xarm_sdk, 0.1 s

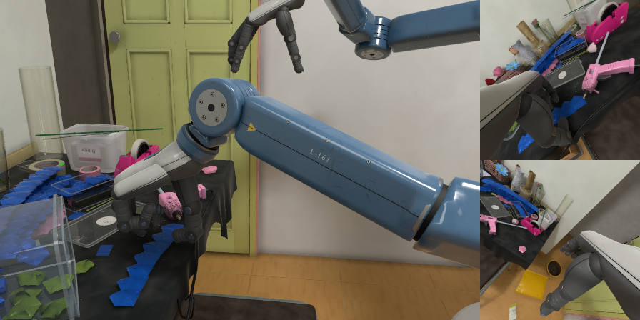R 765 -171 1000, 0 0 -100, 100 0 0, 136, tips 21 -15 175, 30 148 177, 6 149 178, -18 150 173, -40 147 146. L 906 327 768, 2 0 -100, -99 13 -2, 28, tips 24 -32 155, 23 -101 156, 9 -62 106, -14 -57 94, -30 -56 85. Camera 681 947 1139, 13 -93 -33, -99 -13 0
right.set_servo_cartesian([764.9, -171.5, 1000.1, -179.9, 0.1, 90.0])
right.set_gripper_position(850)
right.move_thumb(21.2, -15.5, 175.3)
right.move_index(29.9, 148.4, 177.0)
right.move_middle(5.6, 149.1, 178.0)
right.move_ring(-17.8, 149.7, 172.7)
right.move_little(-39.9, 147.0, 145.9)
left.set_servo_cartesian([905.5, 327.1, 768.0, -178.8, 0.0, -97.7])
left.set_gripper_position(175)
left.move_thumb(23.5, -32.0, 154.9)
left.move_index(23.5, -100.9, 156.5)
left.move_middle(8.8, -61.9, 105.5)
left.move_ring(-14.3, -57.1, 94.0)
left.move_little(-30.1, -55.5, 84.9)

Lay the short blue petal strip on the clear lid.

right.set_servo_cartesian([765.0, -171.3, 1000.1, -180.0, 0.0, 90.0])
left.set_servo_cartesian([905.1, 327.3, 761.7, -178.8, 0.0, -97.7])
left.move_thumb(23.5, -31.9, 154.9)
left.move_index(23.5, -101.0, 156.6)
left.move_middle(8.1, -62.0, 105.1)
left.move_ring(-14.3, -57.1, 94.1)
left.move_little(-30.4, -55.6, 85.2)
